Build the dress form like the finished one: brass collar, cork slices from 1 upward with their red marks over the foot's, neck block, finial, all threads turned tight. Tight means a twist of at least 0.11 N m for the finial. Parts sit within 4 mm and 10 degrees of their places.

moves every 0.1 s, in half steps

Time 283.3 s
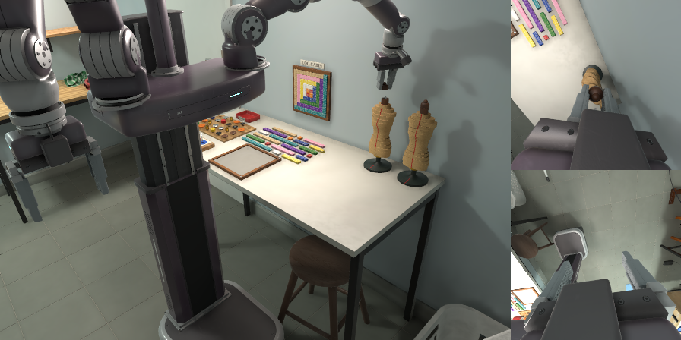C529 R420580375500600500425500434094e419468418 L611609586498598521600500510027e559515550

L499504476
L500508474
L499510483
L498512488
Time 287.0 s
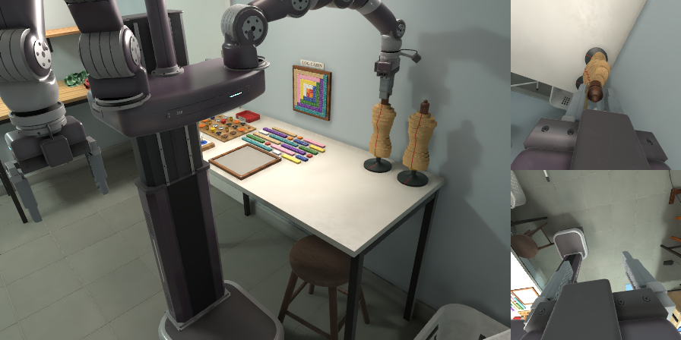C529 R420580375500600500425500434094e419468418 L612616581500600500553500585037e559522554

L497498500500442500500
hold
hold
hold
hold
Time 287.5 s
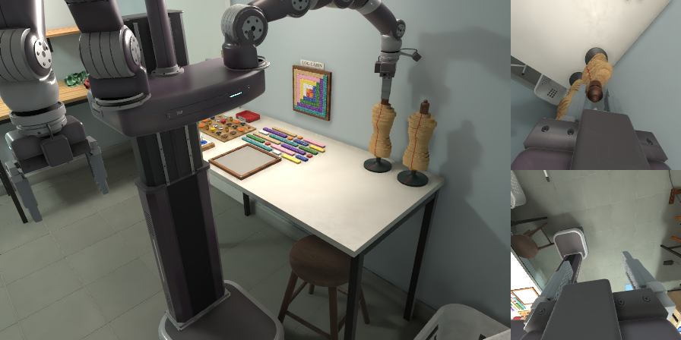C529 R420580375500600500425500434094e419468418 L612616581500600500538500592037e559522554

L497498500500500500480
hold
L497498500
hold
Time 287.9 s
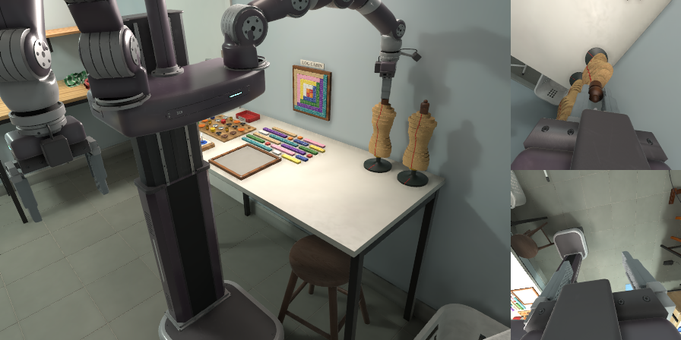C529 R420580375500600500425500434094e419468418 L611616581499600500538500592027e559522554

L497498500500508500500
L497498500500548500500
L497498500502594499500
L497498500502616499500
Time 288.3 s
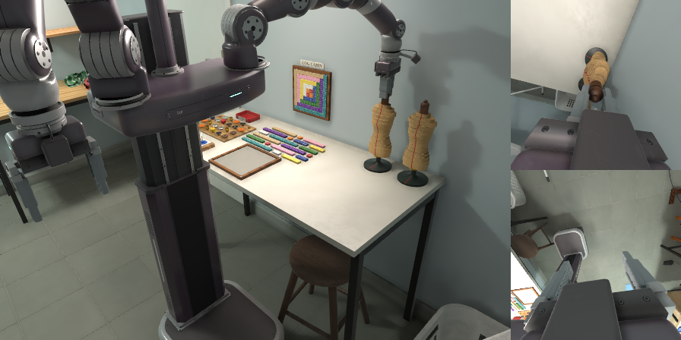C529 R420580375500600500425500434094e419468418 L611616581500600500567500574027e559522553

L497498500500620500500
L497498500500620500500
L497498500502620499500
L497498500502620499500
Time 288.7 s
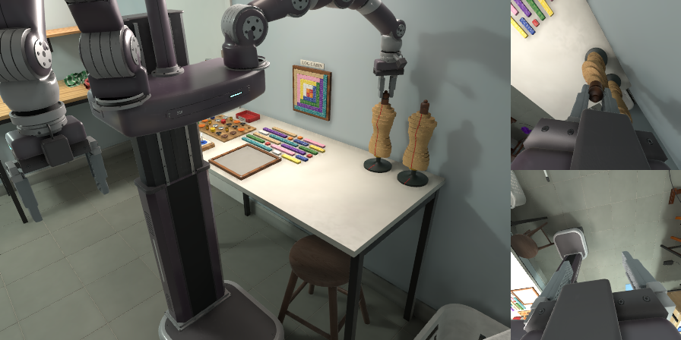C529 R420580375500600500425500434094e419468418 L612616581499600500599501484027e559522553

L497498500502620499500
L497498500502620499500
L497498500500620500500
L497498500500620500500
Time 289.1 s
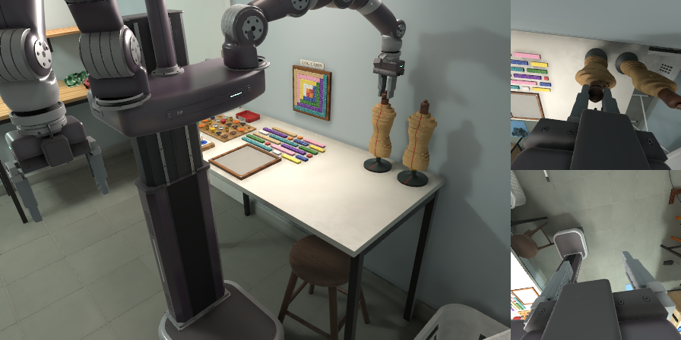C529 R420580375500600500425500434094e419468418 L612616581500600500550500413027e559522553

L496498501502620499500
L496498501502620499500
L496498501500620500500
L497498500501620502500
